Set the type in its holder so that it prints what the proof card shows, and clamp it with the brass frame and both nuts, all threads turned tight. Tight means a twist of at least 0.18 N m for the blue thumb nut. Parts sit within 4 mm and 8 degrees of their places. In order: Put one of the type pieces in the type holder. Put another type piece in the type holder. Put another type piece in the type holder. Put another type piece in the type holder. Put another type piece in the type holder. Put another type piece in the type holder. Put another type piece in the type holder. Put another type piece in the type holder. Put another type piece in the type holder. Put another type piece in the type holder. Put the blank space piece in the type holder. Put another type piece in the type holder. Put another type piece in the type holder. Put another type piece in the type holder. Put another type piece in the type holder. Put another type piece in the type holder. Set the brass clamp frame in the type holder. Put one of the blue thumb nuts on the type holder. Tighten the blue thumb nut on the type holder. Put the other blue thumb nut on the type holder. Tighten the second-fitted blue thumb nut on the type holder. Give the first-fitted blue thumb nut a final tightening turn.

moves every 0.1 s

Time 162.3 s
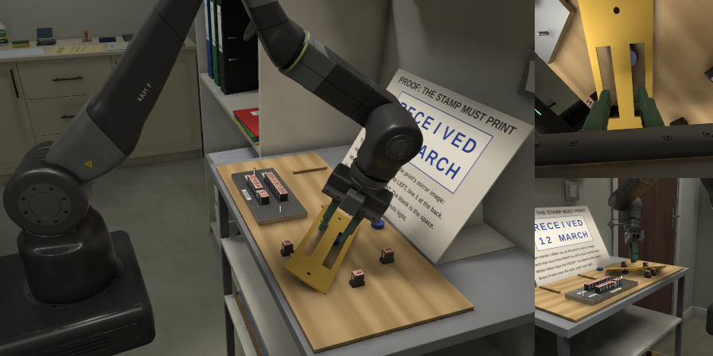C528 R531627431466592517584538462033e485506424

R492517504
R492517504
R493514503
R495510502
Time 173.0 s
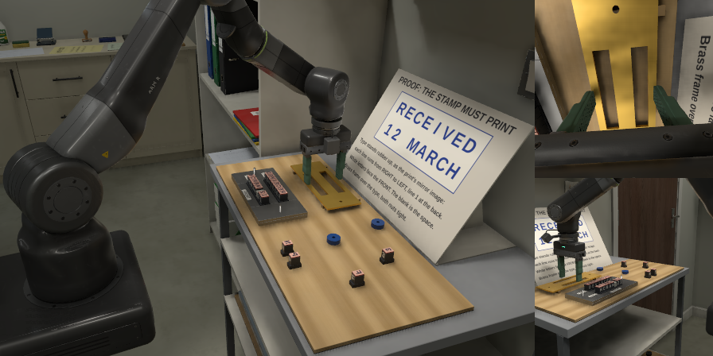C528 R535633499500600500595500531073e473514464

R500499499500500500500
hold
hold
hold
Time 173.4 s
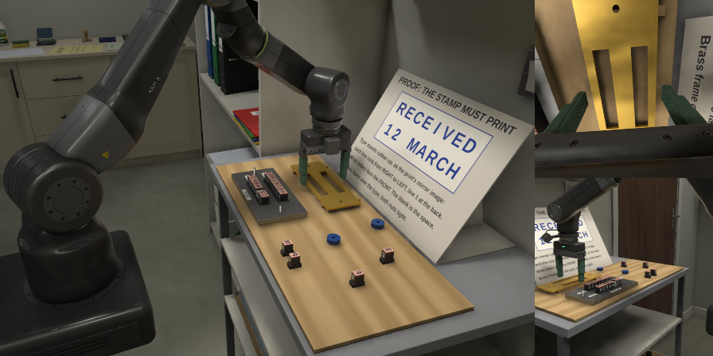C528 R535633499500600500595500531094e473514464

hold
R499500499
R499502499
R499505499
R500506499
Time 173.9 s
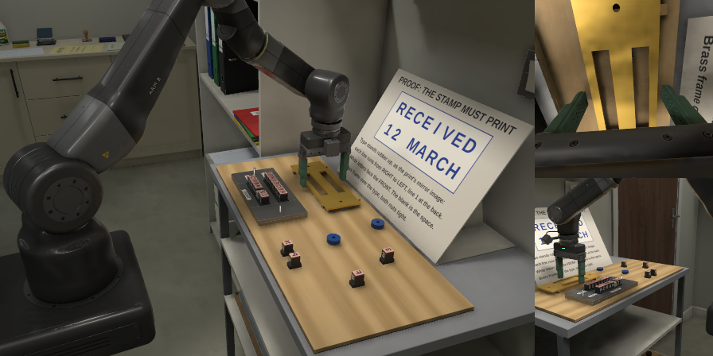C528 R535635499500600500595500531094e474515464

R500505499
R500503499
R499502499
hold
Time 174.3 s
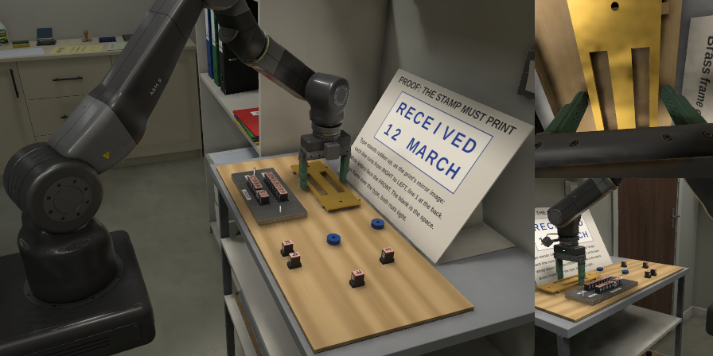C528 R535636499500600500595500531094e475516465

hold
R500499499500500500460
R500499499500500500460
R499499499500500500460
R499499499
hold
R500499499500500500490
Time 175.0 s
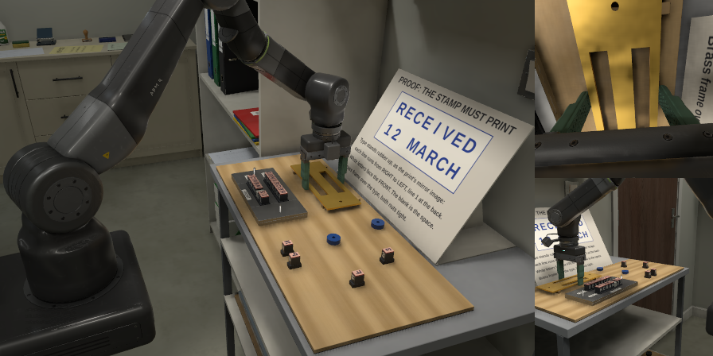C528 R535636499500600500595500531083e475516465

R500499499500500500490
R500499499500500500490
hold
R499498499
R499496499
R499491499
R500486499
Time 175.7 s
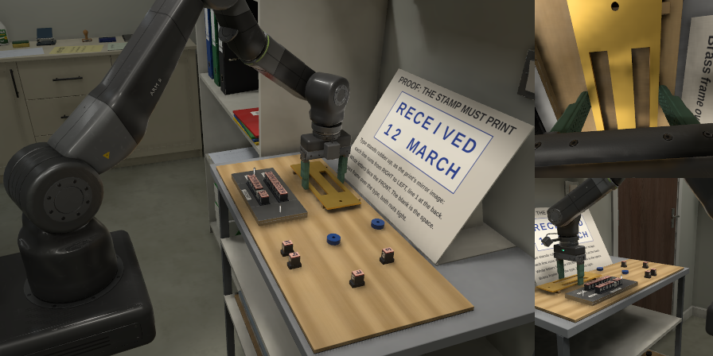C528 R535635499500600500595500531083e474516464

R499483499
R497481498
R492482497
R488484495
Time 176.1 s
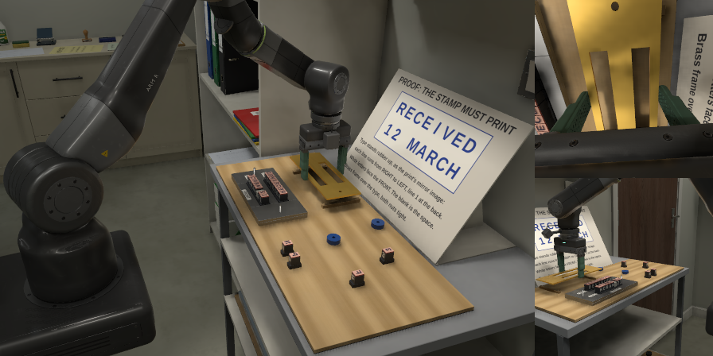C528 R534629498500600500595500531083e471512462

R482487493
R478489492
R474493490
R471496489
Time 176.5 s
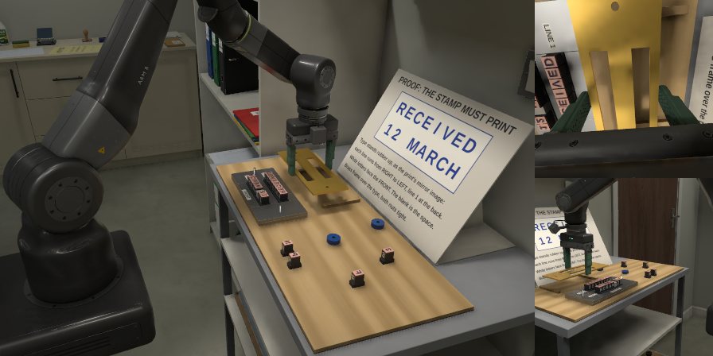C528 R525625495500600500595500531083e465506459

R470497488
R469498488
R469498488
R471498489
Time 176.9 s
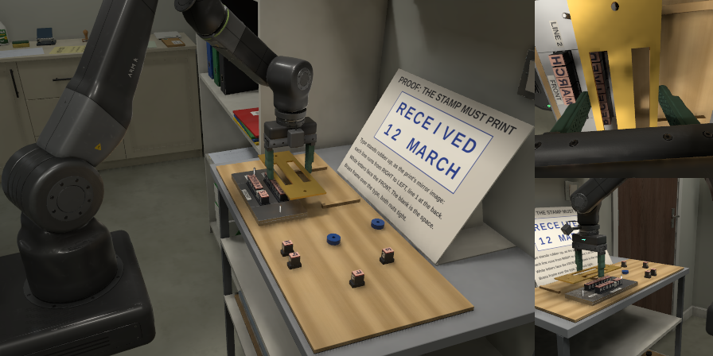C528 R513625490500600500595500531083e458500456

R474498490500499500500
R477499491
R482500493
R488501494
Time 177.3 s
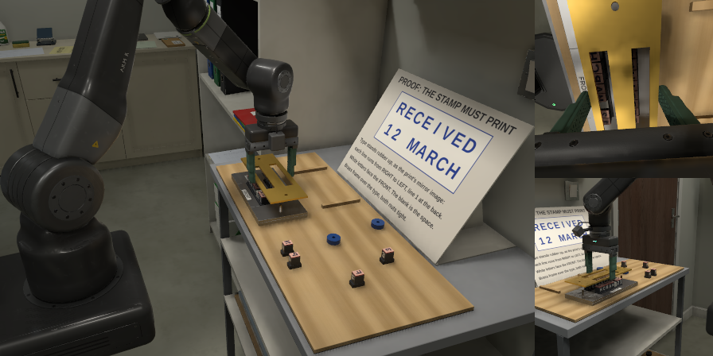C528 R503626487500600500595500532083e452496454

R493502496
R496502498
R497501499
hold
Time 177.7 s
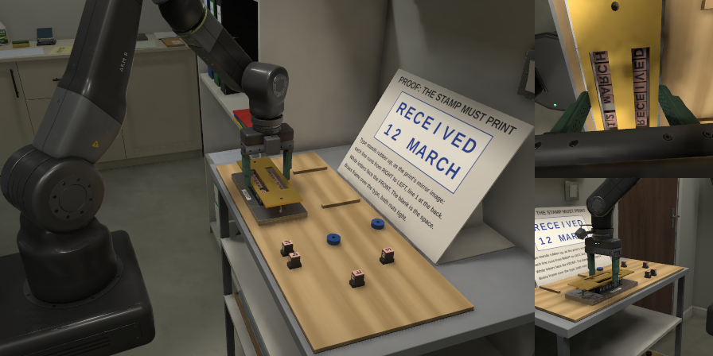C528 R501627486500600500595500532083e452497454

hold
R500498499
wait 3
R499500499
R498502499
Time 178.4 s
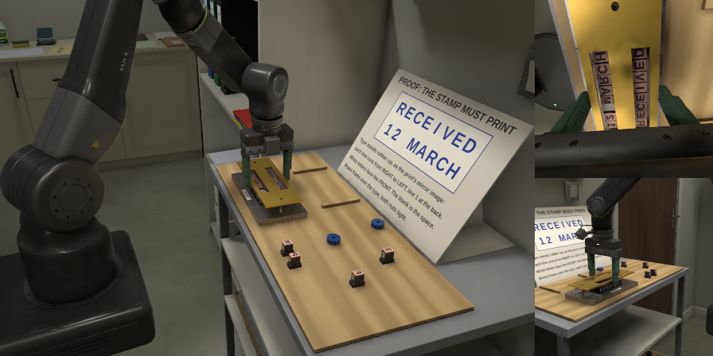C528 R501628486500600500595500532083e452497454

R498503500
R499503500
R500503499
R500504499
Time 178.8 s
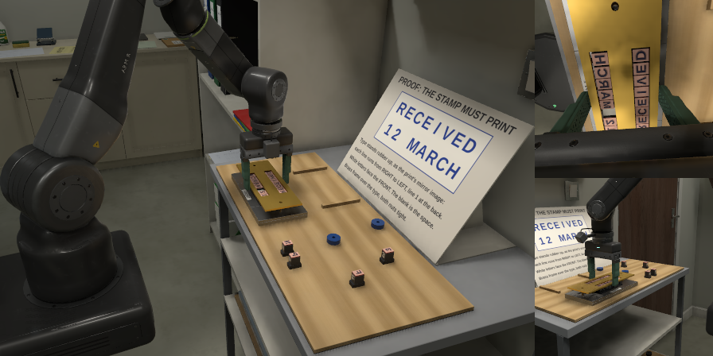C528 R501630487500600500595500532083e453498456

R499504499
R499503499
R499503499
R500503499
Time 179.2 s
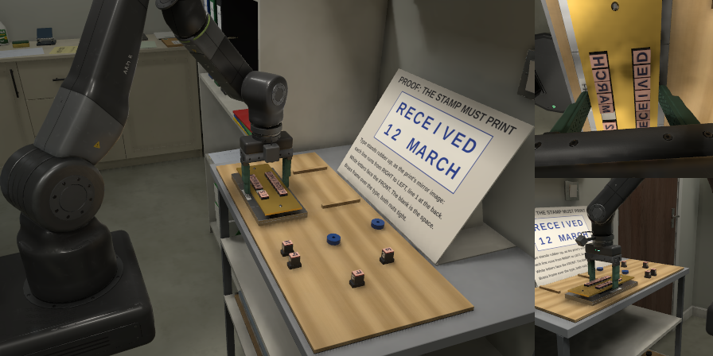C528 R501632487500600500595500532083e454499457

R500503499
R500501499
hold
hold
R499498499
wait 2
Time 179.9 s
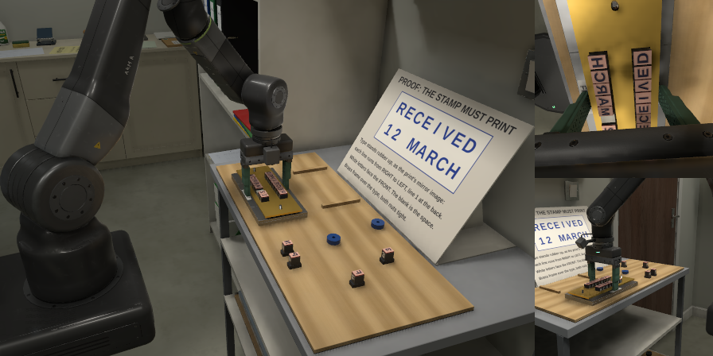C528 R501633486500600500595500532083e455500457

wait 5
R499499499500500500510
R499499499500500500507
hold
hold
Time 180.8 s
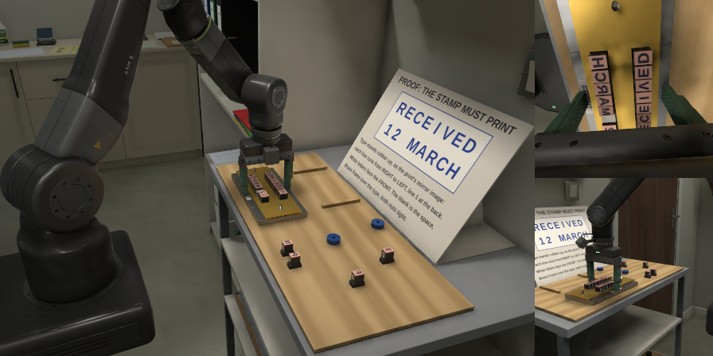C528 R501633486500600500595500532090e455499457

hold
hold
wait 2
R500491499
R500483499
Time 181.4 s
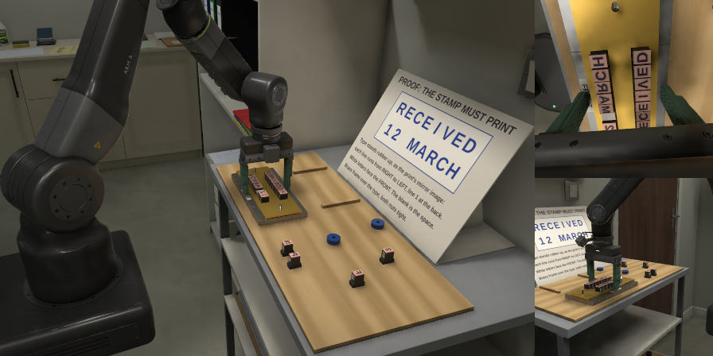C528 R501631487500600500595500532090e454499457

R501479497500499500500
R504482493500497500500
R510488485500493500500
R516495476500488500500
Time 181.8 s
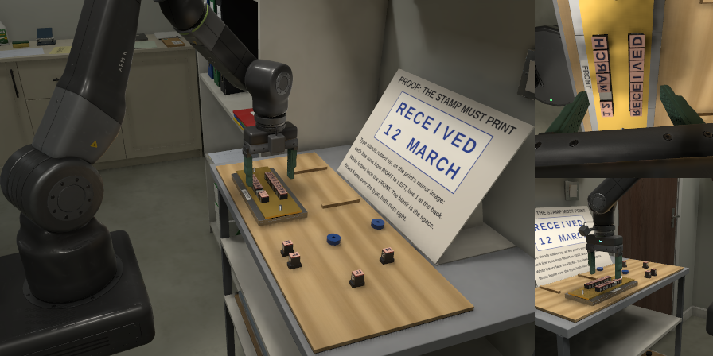C528 R504625482500600500592500539090e453496452

R524497466500483500500
R530498458500479500500
R532497454500476500500
R532497454500476500500
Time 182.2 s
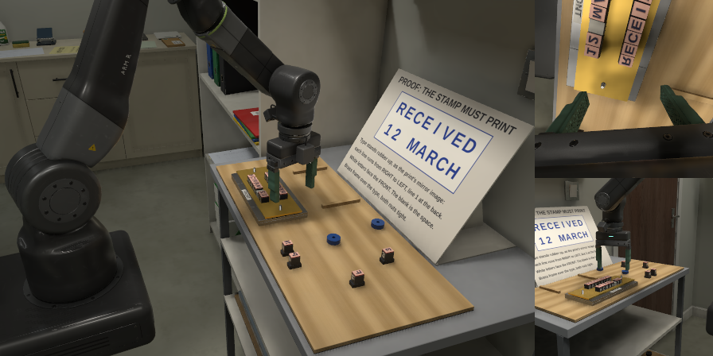C528 R516624465500600500576500566090e459495444

R532497455500476499500
R532498456500477499500
R530498458499478500500
R526497463499481500500
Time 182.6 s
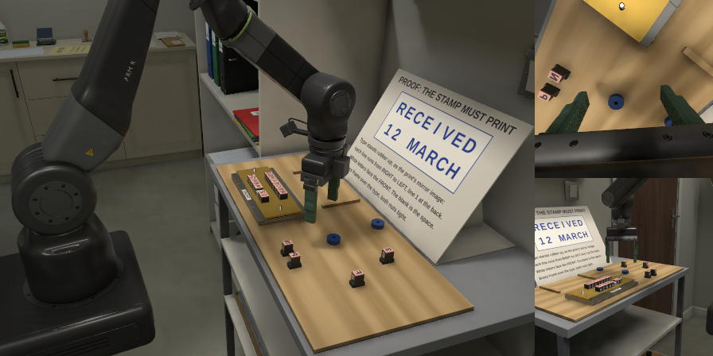C528 R530623447500600500550500586090e467497436

R519498473500486499500
R512498483500491499500
R505499492
R501499497499498500500
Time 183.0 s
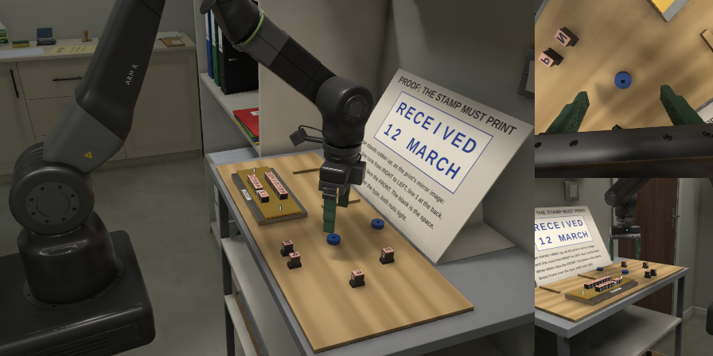C528 R535623440500600500540500592090e470498432

hold
hold
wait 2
R499500501
hold
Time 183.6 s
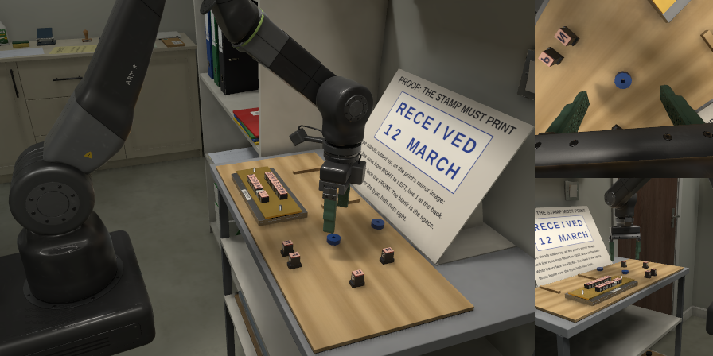C528 R535623441500600500539500592090e470498433

hold
R499499500
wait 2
R499502500501501500460
R499506500501501500460
R498512499500500500460
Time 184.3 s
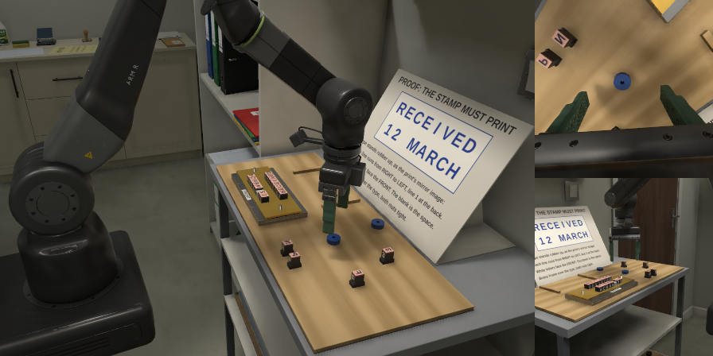C528 R535624441500600500540500592090e471498433

R498516499
R498518499500500499460
R498517499500500499473
R498516499
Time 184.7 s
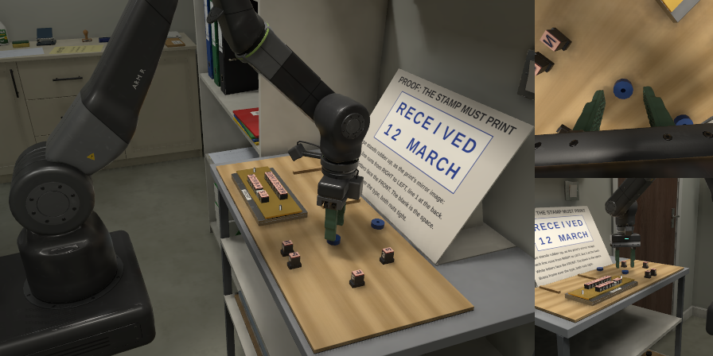C528 R534632440500600500540500592037e475502434

R499514500
R500510500
R499506500
hold
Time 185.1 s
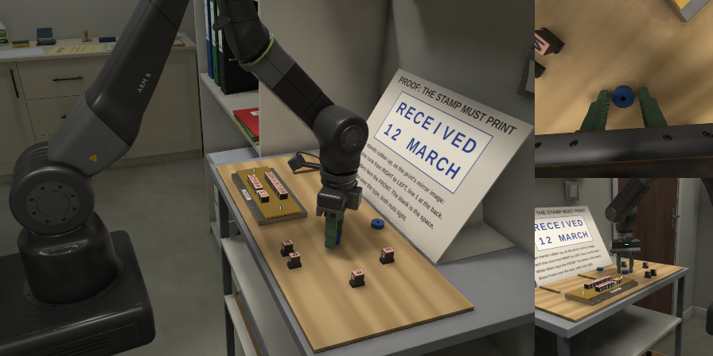C528 R534637441500600500540500592037e478504436

hold
hold
R500499500500500500480
hold
hold
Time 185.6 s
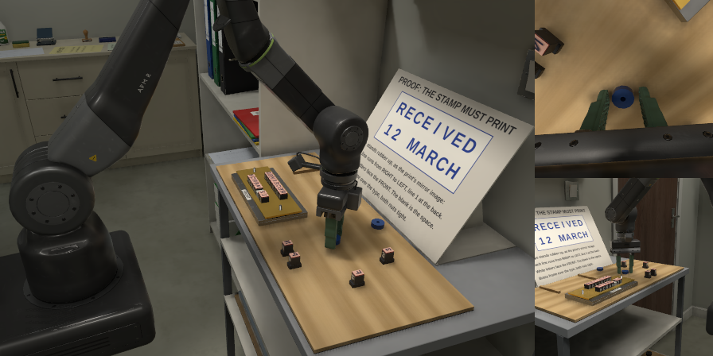C528 R534637441500600500540500592037e478504436

hold
hold
hold
hold
hold
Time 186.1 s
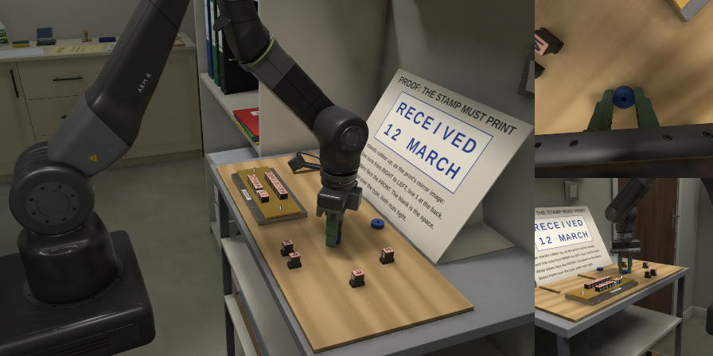C528 R534637441500600500540500592025e478504436

R499496499
R499489499
R498482501500499500500
R496477503500497500500
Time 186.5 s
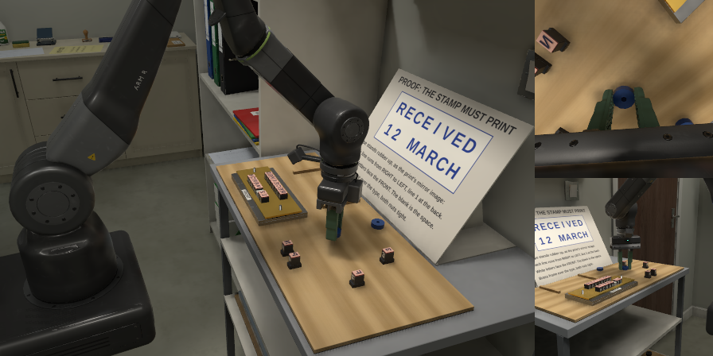C528 R534632441500600500539500592025e476502435

R489477508500491500500
R481480515500483500500
R472487524500473500500
R462494533500464501500
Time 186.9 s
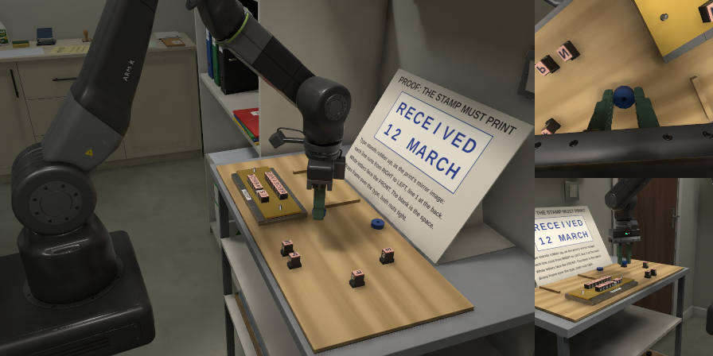C528 R525625449501600500509500600025e466496436

R459500536500460501500
R461502534500462500500
R468503526501469500500
R478503518501478501500
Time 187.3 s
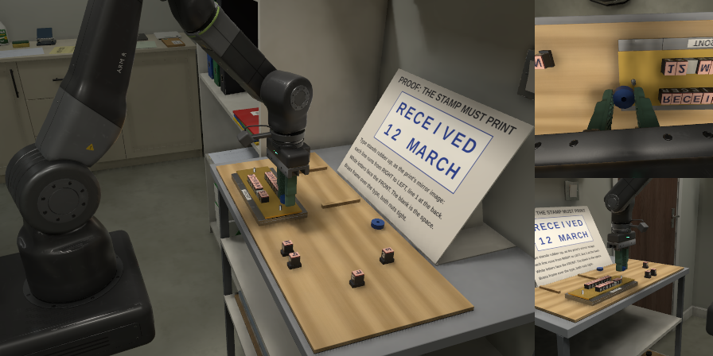C528 R510626462500600500459500591025e457494441

R487502510501488501500
R495501504500495500500
hold
hold
hold
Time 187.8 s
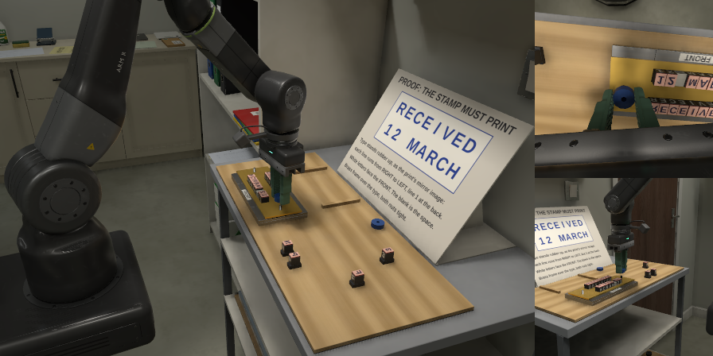C528 R508626464500600500453500588025e456494443

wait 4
R499501499
R499503498
R499505498
R499505499
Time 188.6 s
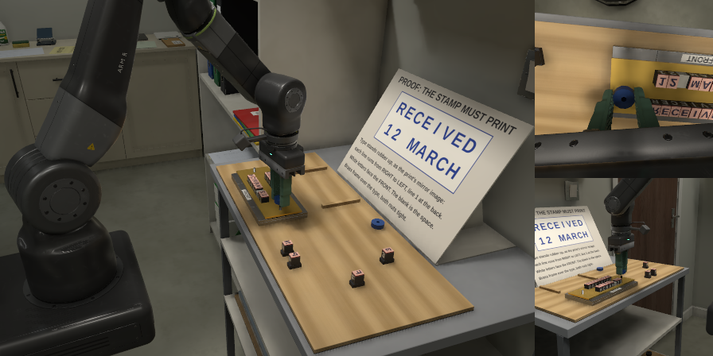C528 R508628463500600500453500588025e457494443

R499505500
R500505500
R500505499
R499504499
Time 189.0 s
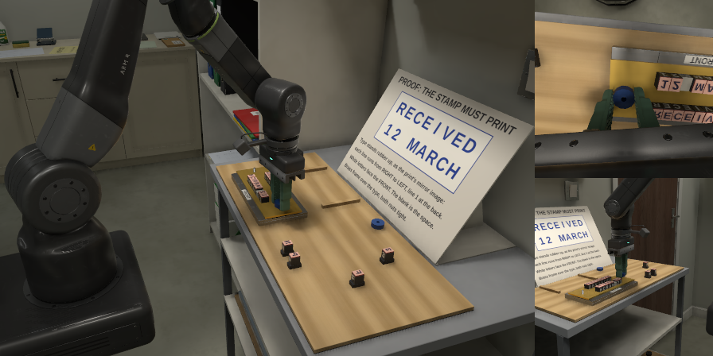C528 R508630463500600500453500588025e459495445

R499502499
hold
hold
R499501499500504500500
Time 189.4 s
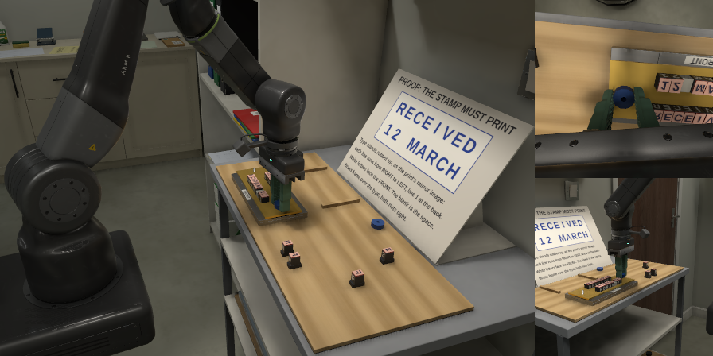C528 R508630464500600500453500588025e459496445

R499501499500510500500
R499501499500528500500
R500501499500546500500
R500501499500556500500
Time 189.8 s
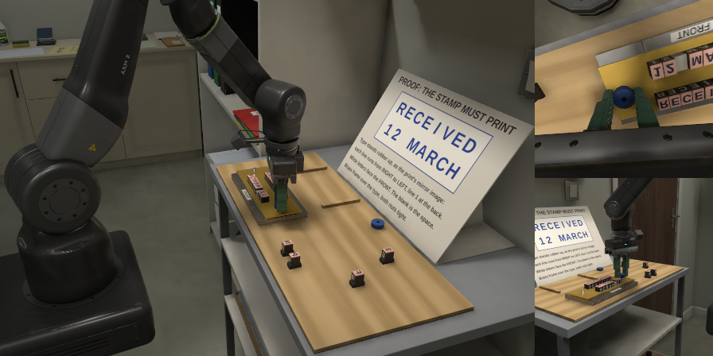C528 R508630464500600500500500600025e459496445

R500501499500558500500
R499501499500558500500
R499501499500557500500
R499501499500557500500
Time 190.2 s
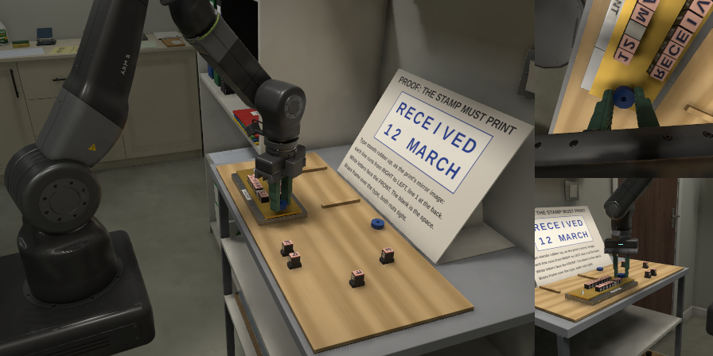C528 R508630464500600500574500567025e459496445

R499501499500558500500
R499501498500558500500
R499501498500557500500
R499501498500557501500
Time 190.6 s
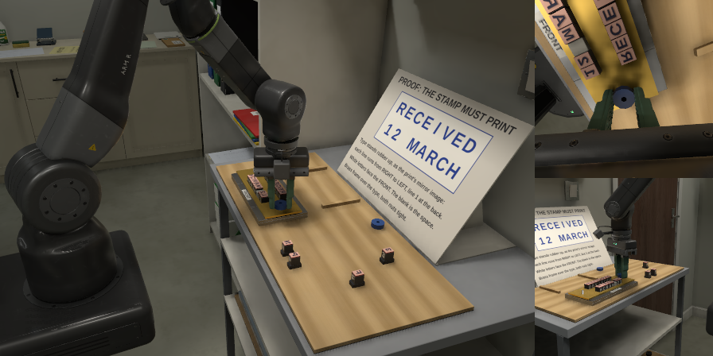C528 R508630464500600500600500491025e459496445

R499501498500558500500
R499501498500558500500
R499501499500558500500
R499501499500558500500
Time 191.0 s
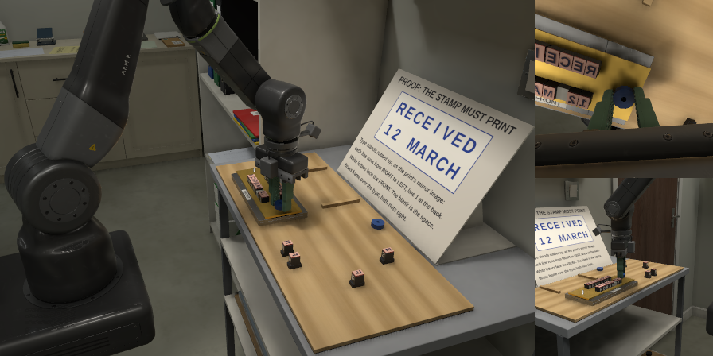C528 R508630464500600500559500419025e459496445

R499501499500557500500
R499501499500557500500
R499501499500558500500
R499501499500558500500
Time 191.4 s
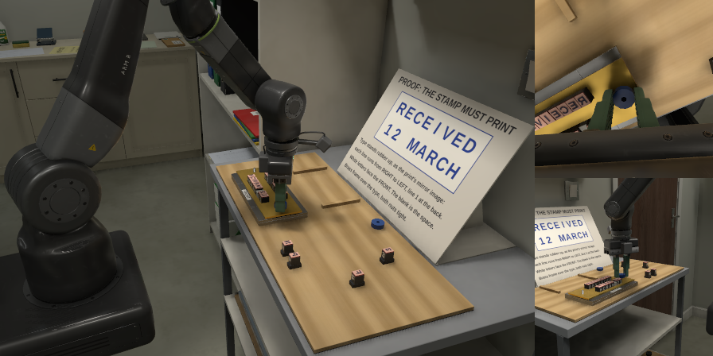C528 R508631464500600500480500402025e459496445

R499501499500558500500
R499501499500558500500
R499501499500557500500
R499501499501557500500
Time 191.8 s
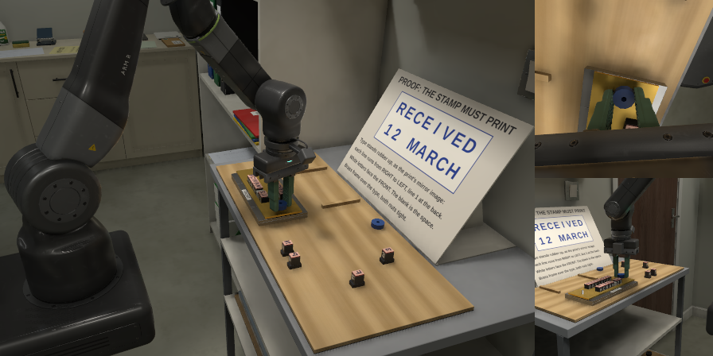C528 R508631463500600500414500449025e459496445

R499501499501558500500
R499501499500558500500
R499501499500558500500
R499501499500558500500
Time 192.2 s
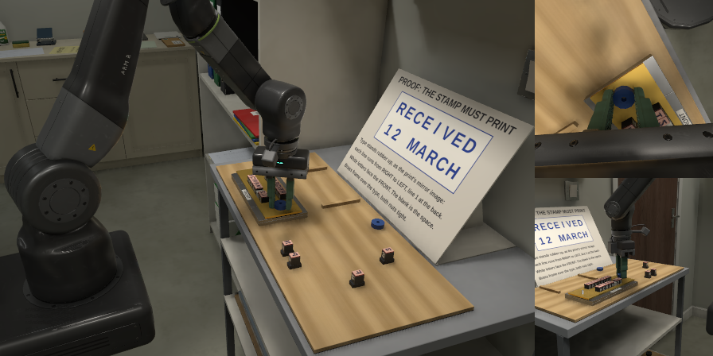C528 R508631463500600500405500530025e459496445

R499501499500554500500
R499501499500534500500
R499501499500513500500
hold
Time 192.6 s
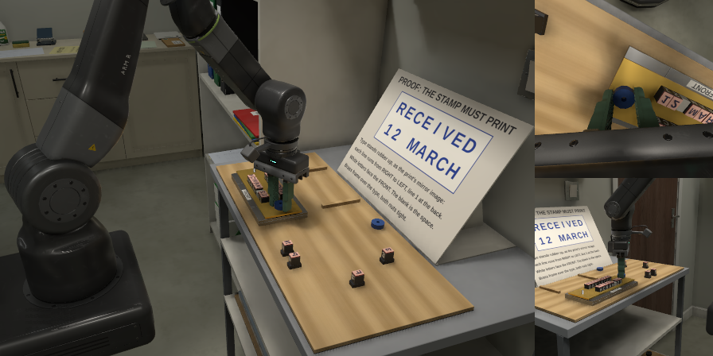C528 R508631464500600500424500565025e459496445

hold
R499499499
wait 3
R499500499500497500510
R499501499500490500509
